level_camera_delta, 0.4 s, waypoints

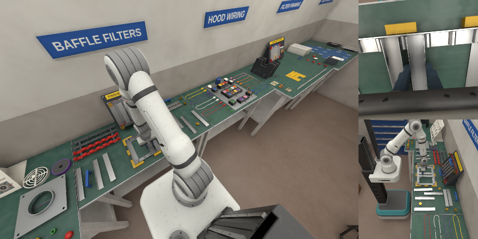R -203 752 390, 1 100 0, -83 0 -55, 29. Base. Camera 769, 0 77 64, 100 0 0

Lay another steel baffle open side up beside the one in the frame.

R500501500500500500515 B500500500
